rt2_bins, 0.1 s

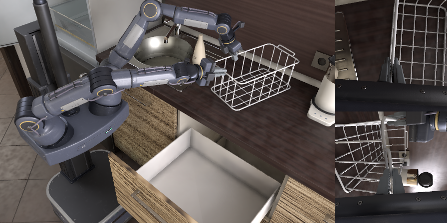R 483 497 558, 35 90 -26, 7 25 97, 6. L 432 672 529, 13 43 -89, 96 -29 0, 4. Camera 1069 -481 1318, -51 54 -67, 73 68 0

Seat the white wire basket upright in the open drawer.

0 128 128 130 128 128 128 254 128 128 130 128 128 128 255
